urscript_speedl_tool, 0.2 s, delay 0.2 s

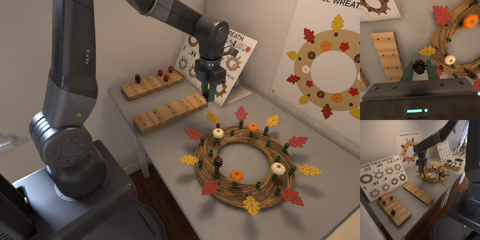R 85 460 632, 0 100 1, 52 1 -85, 31. Base. Camera 618, -2 67 74, 100 3 0

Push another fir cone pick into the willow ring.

speedl(in_tool([0.059, 0.192, 0.067, 0.00, 0.00, 0.00]), a=5)
rq_move(206)
set_base([0.000, 0.000, 0.00])
